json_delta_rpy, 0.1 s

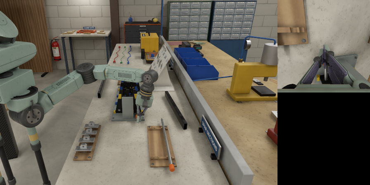R 699 241 39, -22 -5 -97, -96 -17 23, 0. Base. Camera 873 -736 643, -16 90 -41, 98 17 -1

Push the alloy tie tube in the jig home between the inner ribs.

{"arm": {"position": {"x": -2.6, "y": 14.3, "z": 0.1}}}
